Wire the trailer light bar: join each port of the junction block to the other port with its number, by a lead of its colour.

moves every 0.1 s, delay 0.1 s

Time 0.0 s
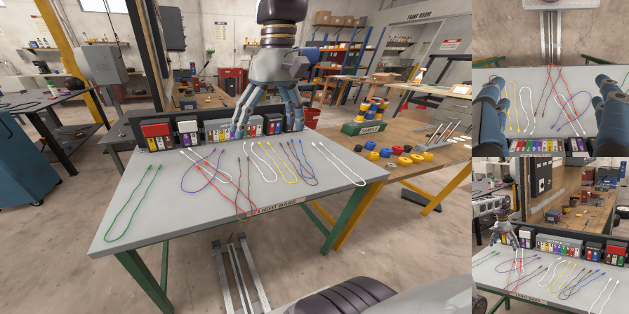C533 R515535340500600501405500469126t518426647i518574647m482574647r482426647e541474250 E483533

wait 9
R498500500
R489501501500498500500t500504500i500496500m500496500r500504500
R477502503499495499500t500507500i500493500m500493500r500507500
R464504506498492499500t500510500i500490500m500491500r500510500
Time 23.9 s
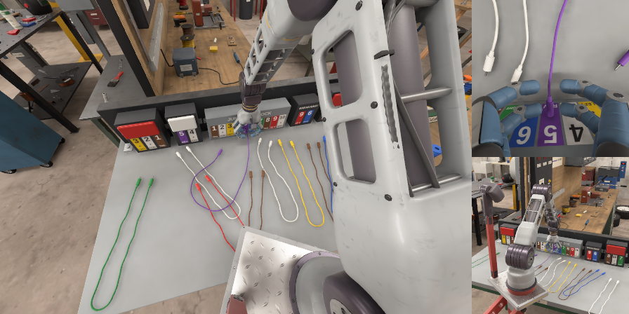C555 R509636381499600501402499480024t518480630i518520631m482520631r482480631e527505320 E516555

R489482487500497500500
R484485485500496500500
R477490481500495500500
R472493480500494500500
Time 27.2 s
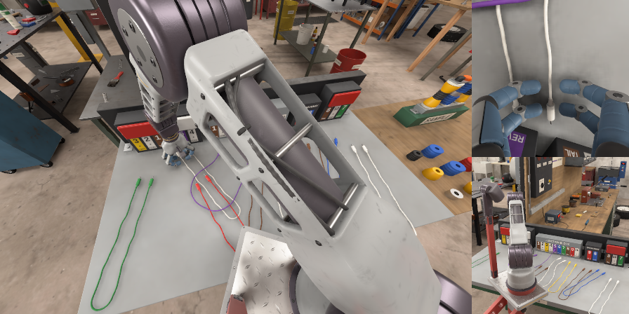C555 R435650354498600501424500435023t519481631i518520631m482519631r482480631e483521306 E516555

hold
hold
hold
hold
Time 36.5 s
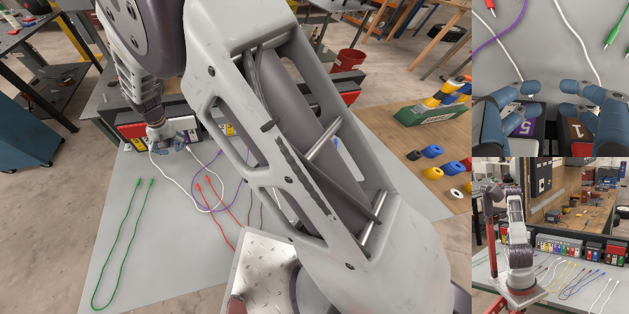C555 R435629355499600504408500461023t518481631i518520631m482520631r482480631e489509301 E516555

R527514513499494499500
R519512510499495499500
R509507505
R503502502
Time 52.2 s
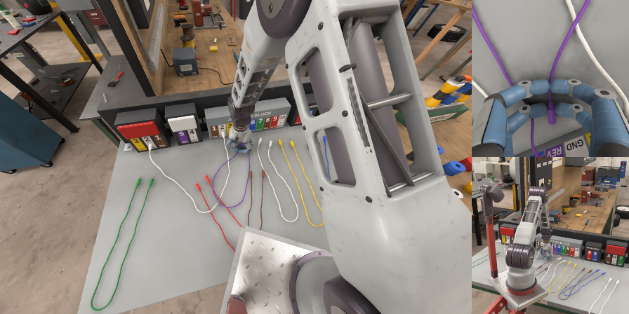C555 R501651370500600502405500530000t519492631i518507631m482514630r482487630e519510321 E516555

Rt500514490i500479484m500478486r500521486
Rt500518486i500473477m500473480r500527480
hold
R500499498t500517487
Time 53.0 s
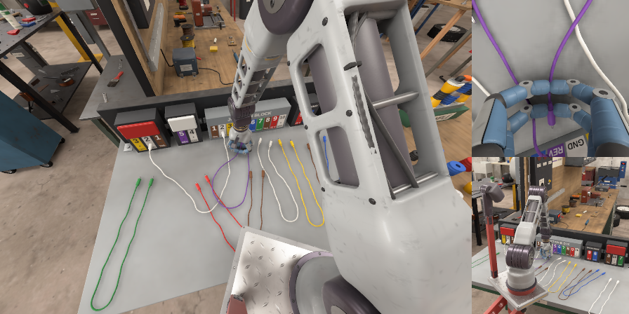C555 R501648367500600503405500530000t519494629i518506629m482511629r482489629e519506317 E516555

R493469487499496500500
R487464488500494500500
R479462488500492500500
R468467487500491500500
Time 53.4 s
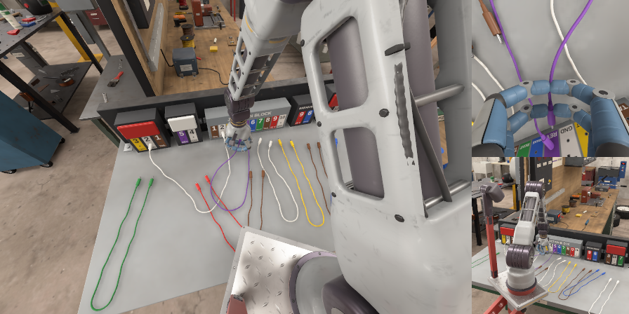C555 R496635362500600502403500524000t519494629i518506629m482511629r482489629e518496308 E516555

R457476487500491500500
R449486486500490500500
R446494486500490500500
R444499487500490500500
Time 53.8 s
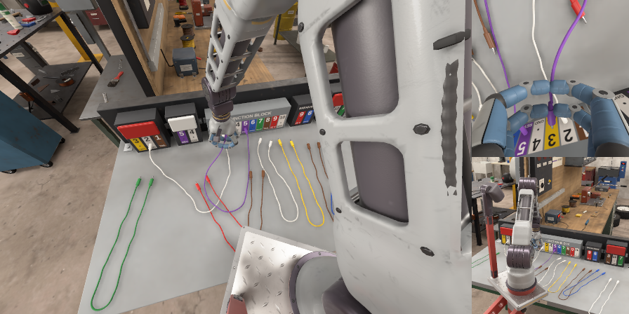C555 R479626356500600503401500510000t519494629i518506629m482511629r482489629e510494301 E516555

R444502488499491500500
R444502487499491500500
R444501487500490501500
R446505487500490501500
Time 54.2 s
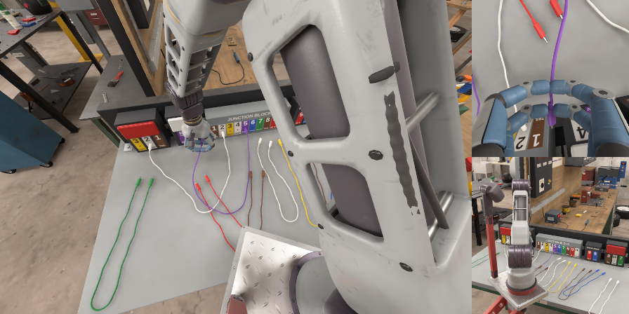C555 R456627351501600502400501497000t519494629i518506629m482511629r482489629e498499298 E516555

R450512489500491501500
R464521492500492500500
R484528497500493500500
R502529501500495501500
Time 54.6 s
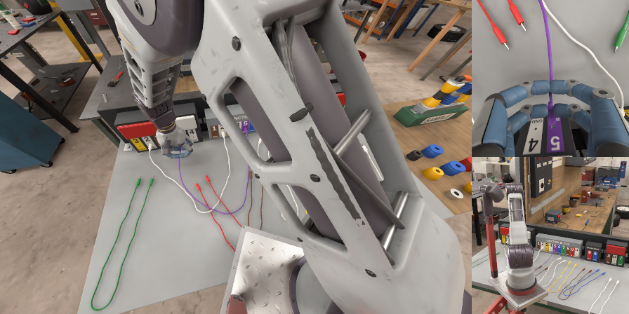C555 R439631347500600502401500486000t519494629i518506629m482511629r482490629e489505298 E516555

R510524503500497501500
R509514502
R505507501501499500500
hold
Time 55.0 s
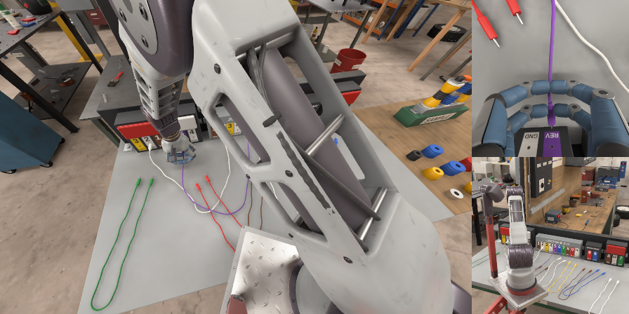C555 R441641348499600502402500481000t519494629i518506629m482511629r482489629e487510301 E516555

hold
hold
R498500510
R495500519500501500500
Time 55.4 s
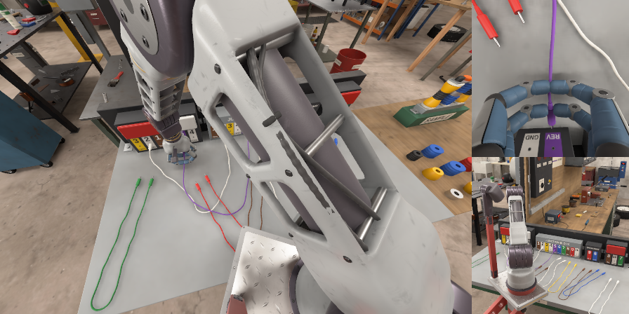C555 R441641348500600503402500480000t519494629i518506629m482511629r482490629e487510302 E516555

R494501526
R495501525500501500500
R496501521500501500500
R496500515
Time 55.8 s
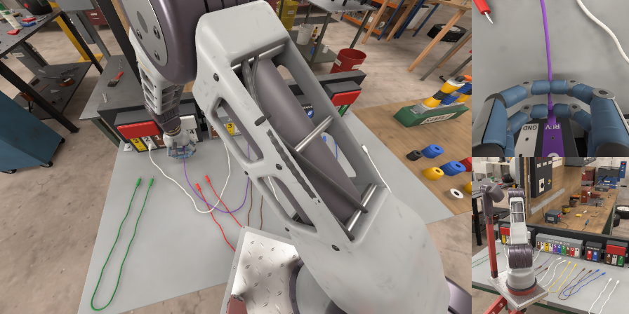C555 R439641358500600503402500482000t519494629i518506629m482511629r482490629e487516306 E516555

R497500511
R499500508
R499500505
R499500505
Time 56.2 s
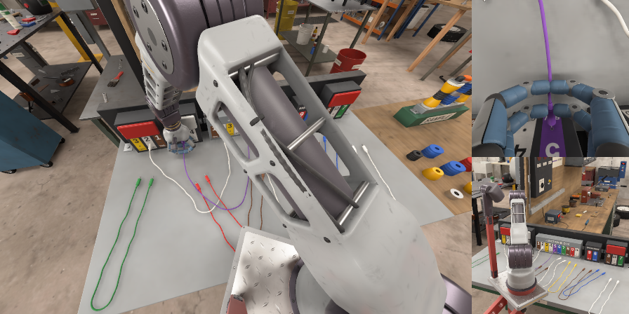C555 R438641361500600503402500482000t519494629i518506629m482511629r482490629e487517308 E516555

R499500505
R499500505
hold
R499500502
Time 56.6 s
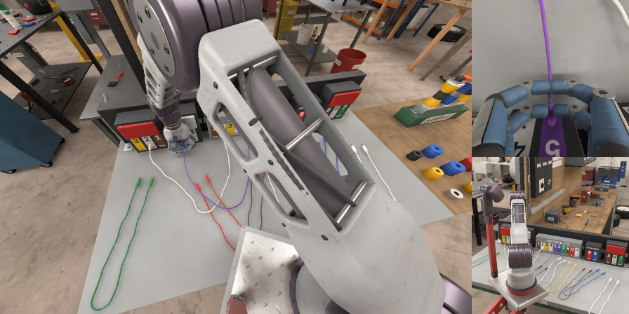C555 R438641363500600503402500482000t519494629i518506629m482511629r482490629e487519309 E516555

hold
hold
hold
hold
R499499504501500501500
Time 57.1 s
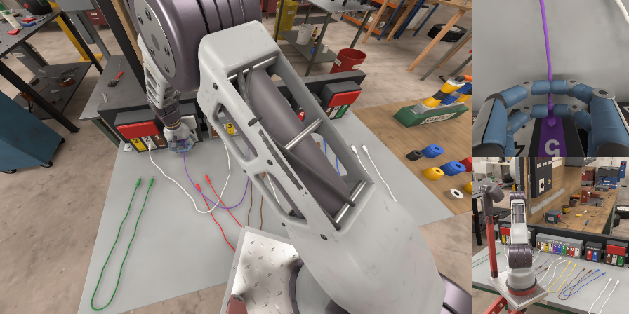C555 R438641363500600503402500482000t519494629i518506629m482511629r482490629e487519309 E516555

R498499507503500501500
R498499508504500501500
R498499508
R498499508503500500500
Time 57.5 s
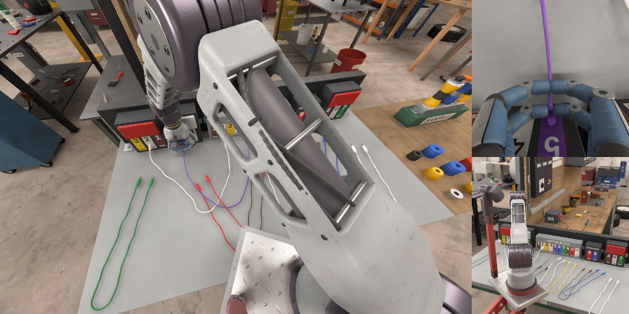C555 R437642365499600506402500482000t519494629i518506629m482511629r482489629e487519309 E516555

R498499508503500501500
R497498508
Rr500526482
hold
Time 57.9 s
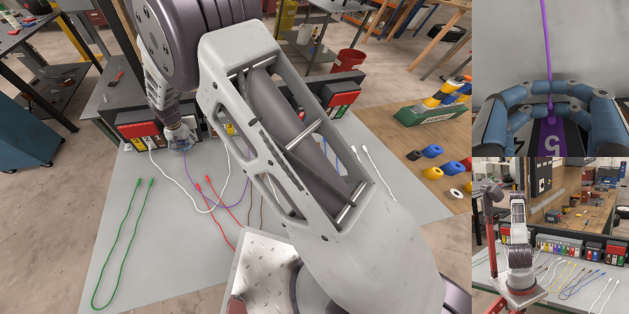C555 R437642366499600509402500482000t519494629i518506629m482510629r482489629e486518308 E516555

hold
R498498505
R499498502
R500499500
R500499499
R500499499i500474479
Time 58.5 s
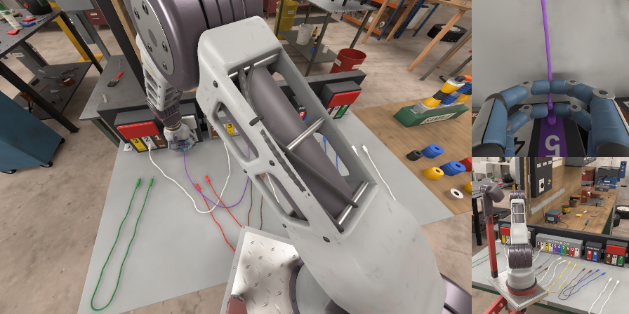C555 R437641365498600509402500482000t519494629i518506629m482511629r482490629e487517308 E516555

hold
Rr500526481
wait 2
Rt500515489i500477482m500477483r500523483
R500499500t500504495i500490492m500488492r500512492
Rt500492501i500507500m500503500r500497500
R500498500t500488501i500514501m500508501r500491501
R500496499t499487502i500516502m500509501r500491501
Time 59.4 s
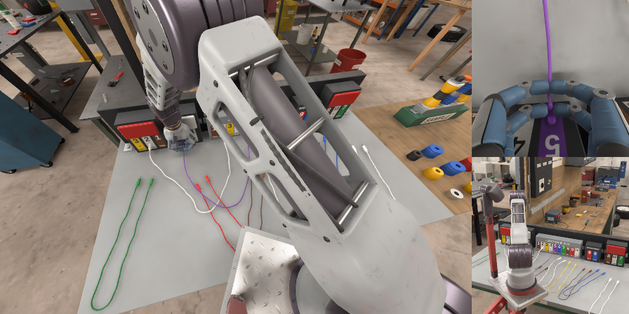C555 R437641365498600509402500482000t519491629i518506628m482511630r482488629e487517308 E516555

R500493498t500492501i500511502m500507501r500492501
R501489496t500498501i500504501m500503501r500498501
R502486495t500501500i500500501
R505484494i500499500
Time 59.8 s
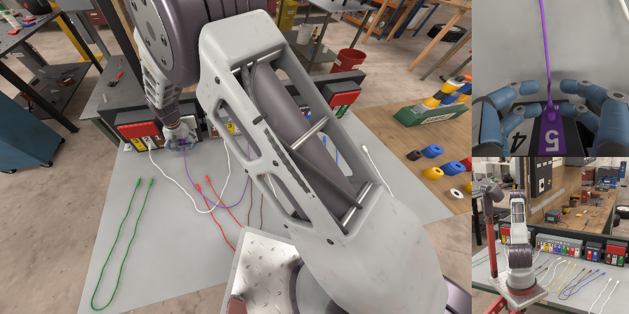C555 R438638364498600509402500482025t519480631i518520631m482520631r482480631e488514306 E516555

R508483492m500499500
R514482490
R519484490499501499500
R527488490499502499500
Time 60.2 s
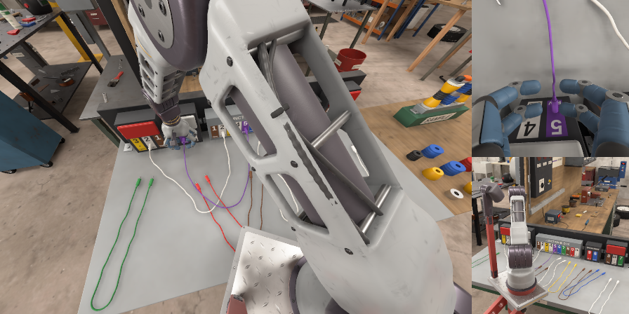C555 R442631360498600509402500482023t518481630i518520631m482519631r482481631e492507302 E516555

R532492489499503500500
R537495488499503500500
R540497487498503500500
R544498486498503499500
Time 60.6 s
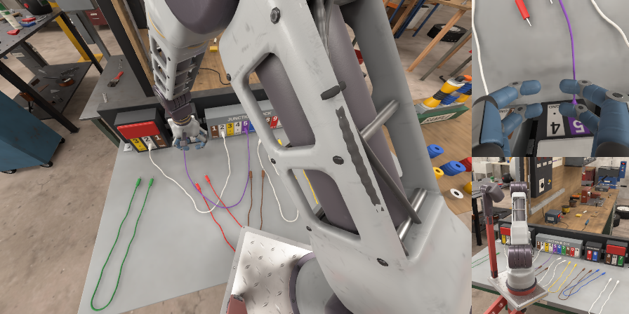C555 R455628356499600508401500486023t518481630i518520631m482519631r482481631e500499300 E516555

R547498485499503499500
R550499485499504500500
R552500484498504500500
R554502483498504499500
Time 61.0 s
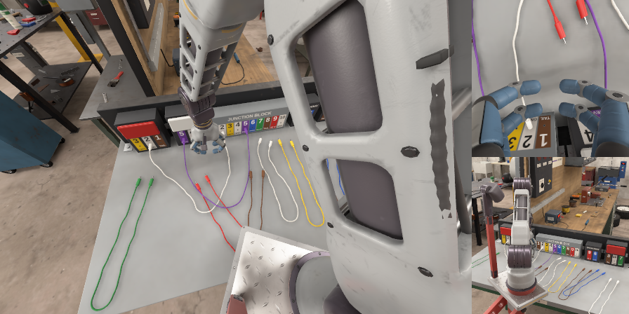C555 R472628351499600506400499490023t518481630i518520631m482519631r482481631e508493298 E516555

R554504483498504499500
R553507484498504500500
R550509485498503500500
R544510486499503499500
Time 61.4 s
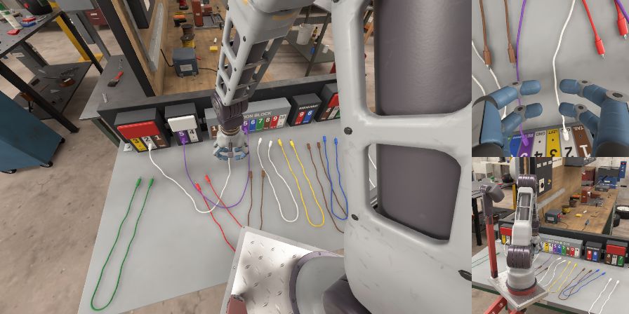C555 R497630343499600503400499497023t518481630i518520631m482519631r482481631e521487297 E516555

R536510488499503499500
R527509491
R520507494499501500500
R511504497
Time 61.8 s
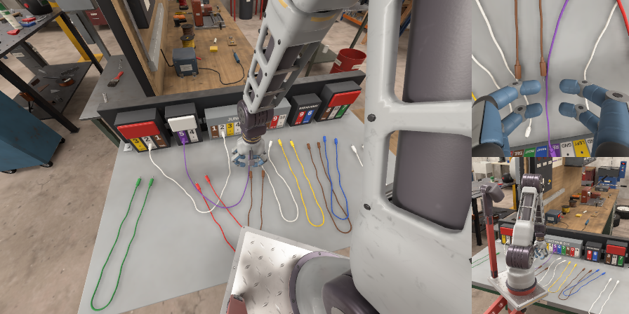C555 R510633339499600502400499500023t518481630i518520631m482519631r482481631e525487299 E516555

hold
hold
R500500500
hold
